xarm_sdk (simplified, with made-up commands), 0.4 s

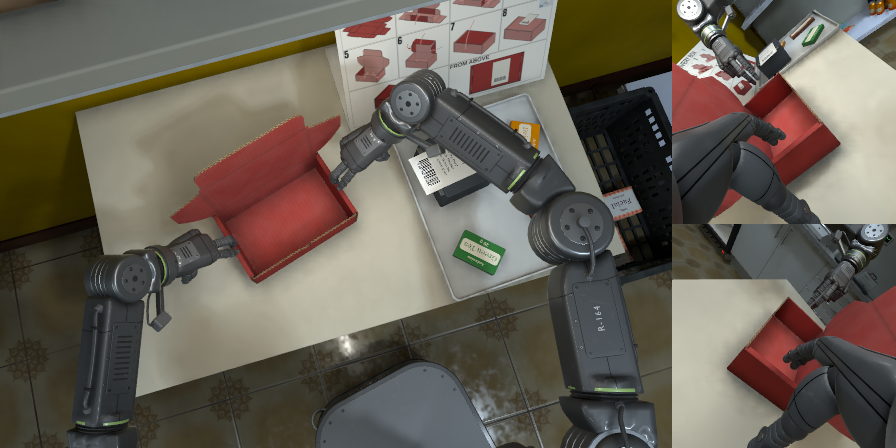R 619 -149 111, 0 1 -100, -5 100 1, 81, tips 13 -10 103, 20 89 104, 5 90 106, -8 34 56, -18 32 53. L 591 165 111, 0 0 -100, -12 99 0, 81, tips 13 10 103, 20 -87 105, 5 -90 106, -9 -34 55, -18 -33 50. Base. Camera 376 30 1052, 18 -10 -98, -46 -89 0
right.set_servo_cartesian([618.7, -149.4, 110.8, 179.7, 0.0, -177.0])
right.set_gripper_position(850)
right.move_thumb(12.9, -10.4, 103.0)
right.move_index(19.9, 88.8, 104.3)
right.move_middle(5.2, 90.0, 105.6)
right.move_ring(-8.4, 33.7, 56.2)
right.move_little(-18.3, 32.2, 53.3)
left.set_servo_cartesian([591.3, 165.1, 111.1, 179.8, 0.0, -173.2])
left.set_gripper_position(850)
left.move_thumb(12.7, 10.3, 103.3)
left.move_index(19.8, -87.3, 104.9)
left.move_middle(5.3, -89.6, 105.6)
left.move_ring(-8.5, -34.0, 55.2)
left.move_little(-18.3, -32.9, 50.0)
base.move(0.0, 0.0, 0.0)

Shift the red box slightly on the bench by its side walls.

right.set_servo_cartesian([618.8, -149.7, 105.0, 179.7, 0.0, -177.0])
right.set_gripper_position(844)
right.move_index(19.9, 88.9, 104.3)
right.move_ring(-7.9, 33.9, 55.4)
right.move_little(-17.6, 32.3, 50.5)
left.set_servo_cartesian([591.2, 164.9, 105.3, 179.8, 0.0, -173.2])
left.move_thumb(12.8, 10.3, 103.6)
left.move_index(20.0, -89.2, 104.9)
left.move_ring(-8.6, -34.2, 55.1)
left.move_little(-17.3, -33.0, 49.7)
base.move(0.2, -0.3, 0.0)
